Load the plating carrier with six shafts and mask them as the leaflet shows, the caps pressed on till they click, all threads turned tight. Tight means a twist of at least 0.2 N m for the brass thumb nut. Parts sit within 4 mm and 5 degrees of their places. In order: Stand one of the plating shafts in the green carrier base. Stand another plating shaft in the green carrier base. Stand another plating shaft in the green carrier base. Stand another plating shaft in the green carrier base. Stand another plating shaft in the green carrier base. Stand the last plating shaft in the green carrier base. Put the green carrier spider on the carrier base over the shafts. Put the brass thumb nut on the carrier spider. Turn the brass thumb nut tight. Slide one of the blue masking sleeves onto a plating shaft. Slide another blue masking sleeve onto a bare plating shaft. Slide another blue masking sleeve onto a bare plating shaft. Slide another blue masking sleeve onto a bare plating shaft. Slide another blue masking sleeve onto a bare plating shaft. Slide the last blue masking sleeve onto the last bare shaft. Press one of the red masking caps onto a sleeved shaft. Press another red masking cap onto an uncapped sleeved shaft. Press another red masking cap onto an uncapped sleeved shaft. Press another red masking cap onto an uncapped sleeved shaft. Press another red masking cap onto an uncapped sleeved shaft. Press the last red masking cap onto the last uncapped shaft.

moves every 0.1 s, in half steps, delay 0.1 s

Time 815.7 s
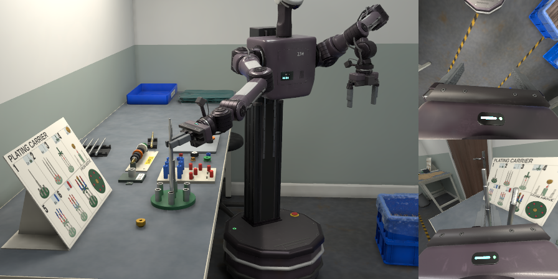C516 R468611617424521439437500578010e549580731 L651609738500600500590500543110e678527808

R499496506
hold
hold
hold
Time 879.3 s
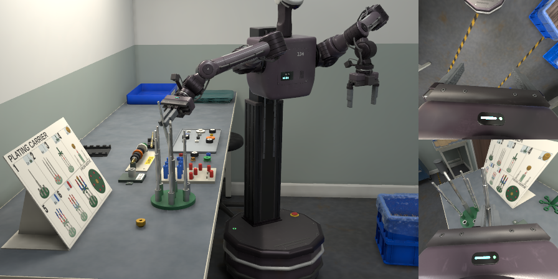C516 R460606664454546424414500552010e561548738 L651609738500600500590500543110e678527808

R500496504
hold
hold
hold
hold
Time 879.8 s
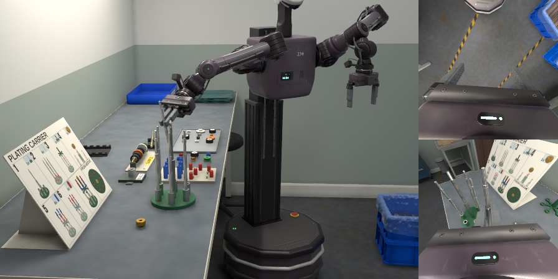C516 R460606664455547424414500551010e561548738 L651609738500600500590500543110e678527808

hold
R510498494497502501500
R521498481494502504500
R538498466489500508500
R552500451486500511500
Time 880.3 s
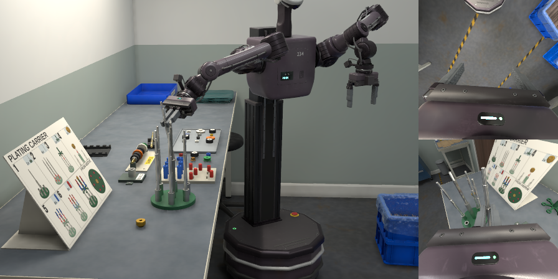C516 R463606661453543423415500552010e565549739 L651609738500600500590500543110e678527808

R563502438480500512500
R567502431478500511500e527532505
R555504432481500511500e512528499
R538502439486500511500
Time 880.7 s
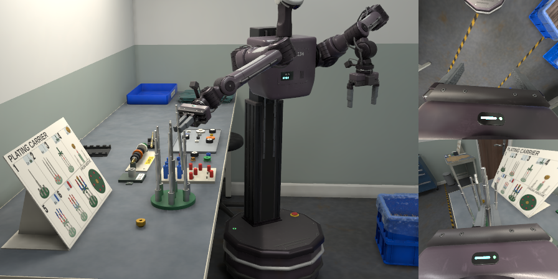C516 R477608646451528418414500552010e571556740 L651609738500600500590500543110e678527808

R518504453490500506500
R504506466494500504500
R498504483
R498504495
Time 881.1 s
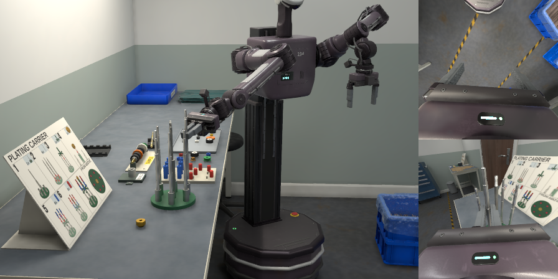C516 R480610636449521416415500552010e568561737 L651609738500600500590500543110e678527808

R502500501
hold
hold
hold
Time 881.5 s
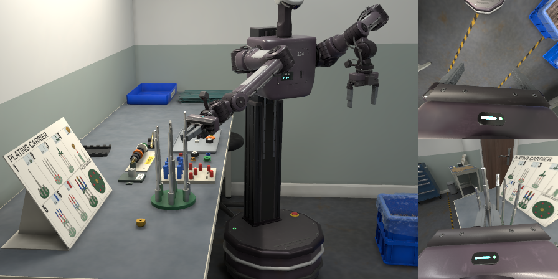C516 R479611635449521416415500552010e568561737 L651609738500600500590500543110e678527808

R501498503
hold
R500500504
R500504504
R503508504
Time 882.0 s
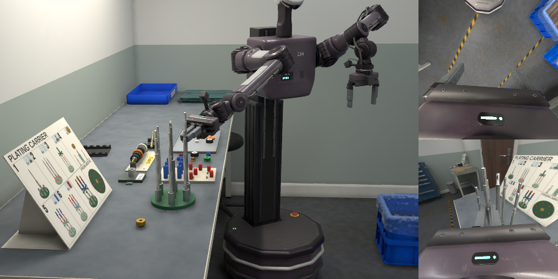C516 R479611635449521416415500552010e568562737 L651609738500600500590500543110e678527808

R503508504
R501508503
R501508503
R501506503
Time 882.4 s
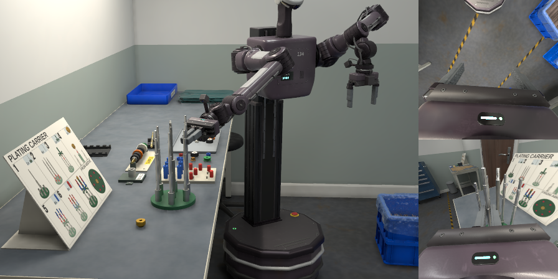C516 R480614635449521416415500552010e567563737 L651609738500600500590500543110e678527808

R501506503
R501508503
R503508504
R503508504
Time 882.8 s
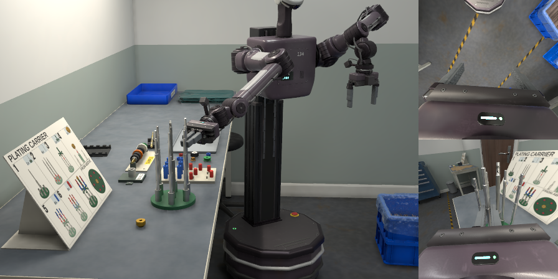C516 R479616635449521416415500552010e567565736 L651609738500600500590500543110e678527808

R501506503
R500508504
R500508504
R501508503
